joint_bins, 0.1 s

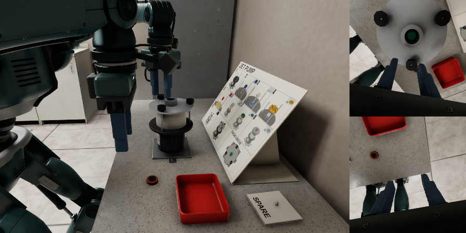R joints 114 63 -99 116 -75 96 -128, 392 -266 217, 0 1 -100, 1 -100 -1, 50. L joints 112 11 -101 83 112 -86 116, 462 -4 218, 0 0 -100, 73 -68 0, 37. Torso joints 331. Base. Camera 462 -614 404, 6 92 -40, 100 -6 0

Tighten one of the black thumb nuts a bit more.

128 128 128 128 128 128 128 116 130 124 123 126 132 132 157 87 129 128 128 128
